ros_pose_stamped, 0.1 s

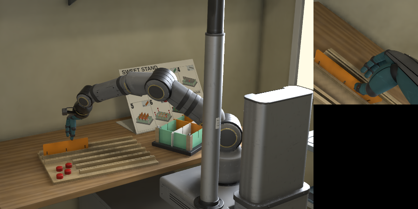R 574 340 938, 2 17 -98, 99 -12 0, 23, tips 12 22 104, 18 58 105, 3 56 105. Base. Camera -1020 942 1597, 81 -50 -30, -53 -85 0
pose: {position: {x: 0.5741, y: 0.3402, z: 0.9380}, orientation: {x: -0.745, y: -0.662, z: -0.066, w: 0.058}}
gripper: {position: 0.0231}
thumb: {thumb_x: 0.0123, thumb_y: 0.0217, thumb_z: 0.1041}
index: {index_x: 0.0179, index_y: 0.0583, index_z: 0.1049}
middle: {middle_x: 0.0034, middle_y: 0.0565, middle_z: 0.1051}
base: {forward: 0.0000, left: 0.0000, turn_left: 0.000}

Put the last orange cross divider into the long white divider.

pose: {position: {x: 0.5739, y: 0.3413, z: 0.9071}, orientation: {x: -0.745, y: -0.662, z: -0.066, w: 0.058}}
gripper: {position: 0.0175}
thumb: {thumb_x: 0.0122, thumb_y: 0.0241, thumb_z: 0.1041}
index: {index_x: 0.0179, index_y: 0.0554, index_z: 0.1049}
middle: {middle_x: 0.0034, middle_y: 0.0520, middle_z: 0.1050}
base: {forward: 0.0001, left: 0.0001, turn_left: 0.000}
